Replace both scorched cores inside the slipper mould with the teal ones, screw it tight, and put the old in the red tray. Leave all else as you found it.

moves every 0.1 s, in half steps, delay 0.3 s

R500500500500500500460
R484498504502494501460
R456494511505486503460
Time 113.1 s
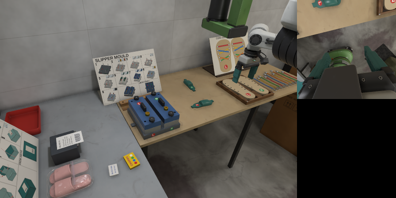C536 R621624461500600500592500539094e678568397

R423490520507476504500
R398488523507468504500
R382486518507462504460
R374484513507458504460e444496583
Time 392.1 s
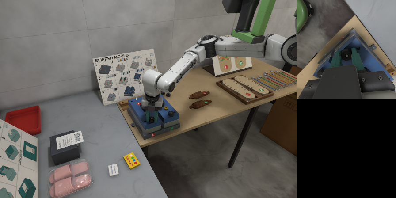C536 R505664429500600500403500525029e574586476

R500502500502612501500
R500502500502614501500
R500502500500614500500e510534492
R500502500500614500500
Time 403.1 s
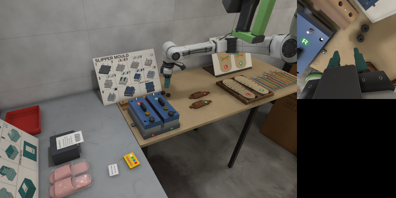C536 R531660506500600499519501598040e616590498

R501536505500490500500
hold
hold
hold
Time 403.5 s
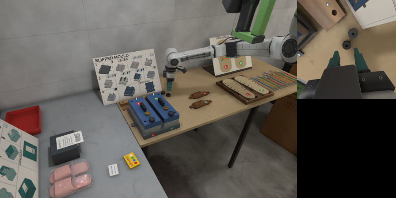C536 R535675518500600500503500600040e616595496

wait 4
R499498497
hold
hold
hold
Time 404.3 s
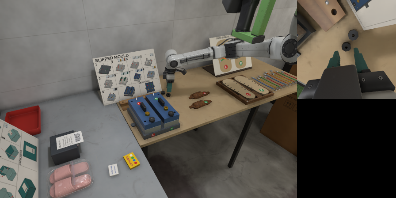C536 R535676518500600499502501600040e616596496

R500516500
R500532500500502500500
R500540500
R500540500502502501500e489514491
R501538498
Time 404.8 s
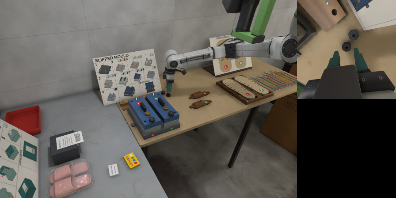C536 R535677518500600499502501600040e615597495

R501530498
R500516500
hold
hold
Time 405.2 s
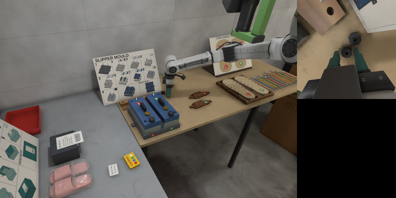C536 R535686518500600500503500600040e613600493

R500500500500500500480
hold
hold
hold
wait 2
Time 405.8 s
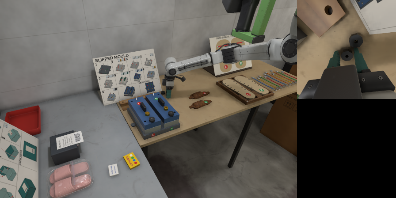C536 R535688518500600500503500600040e612601492

hold
hold
R500476500500498500500
R500450500500492500500
R497430498500462500500
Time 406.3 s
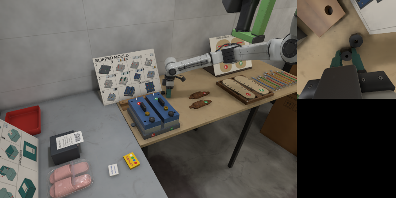C536 R535688518500600500503500600029e613601492

R492420490500426500500e504446525
R479410481501404498500e491434523
R465410470499392497500e476434514
R446422454498388499500e454444503
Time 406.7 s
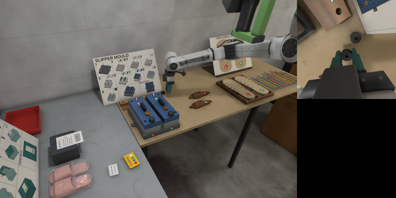C536 R534677517499600500483500599029e615597495

R434438442500388500500e441456493
R425458435500388500500e434466482
R420474431500386500500e426476472
R418488430500386500500e422488463
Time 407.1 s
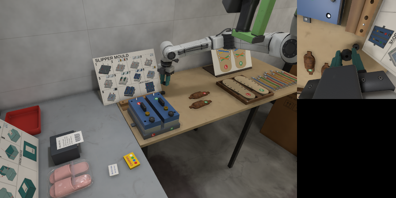C536 R525660510500600500418500557029e610584498

R416496429500388500500e418494454
R416500429500388500500e418498447
R416500429499388502500e421498441
R420504431499390502500e420502434
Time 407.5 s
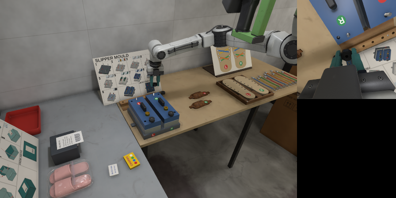C536 R508655495500600500403500476029e594578493

R424508436502396501500e426504428
R444516453502420501500e445510440
R466520471499448502500e464512458
R485512486499474502500
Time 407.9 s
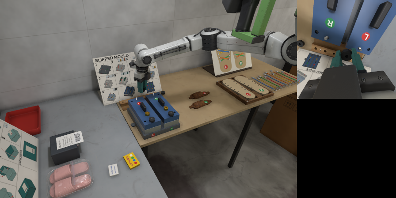C536 R490656481500600499452500412029e576578480

hold
hold
hold
hold
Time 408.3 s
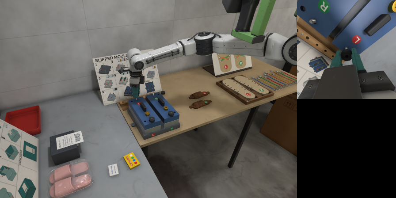C536 R483659475500600500484500401029e567580470

hold
R500500500
R499504502
R500506500
R500508500
R500510500
R500512500
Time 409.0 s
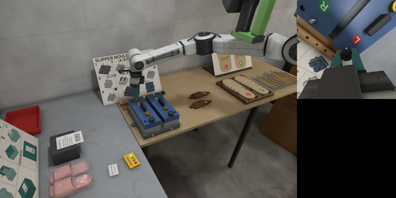C536 R483659475500600500483500401029e567580470

R501512498
R500512500
R500510500
R500508500
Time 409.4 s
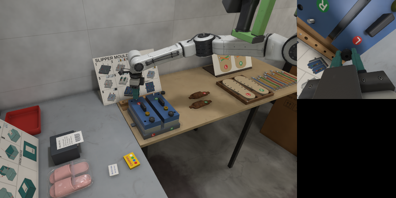C536 R483661475500600500483500401029e567582469

hold
hold
R500502500500548500500
R500502500500598500500e500502500
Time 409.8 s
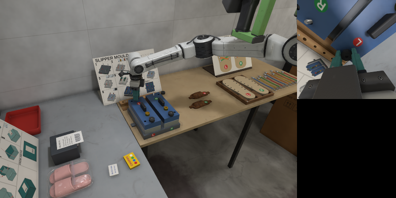C536 R483664475500600500483500401029e566583468

R500502500500620500500
R500502500500622500500
R500502500500622500500e501502498
R500502500500622500500
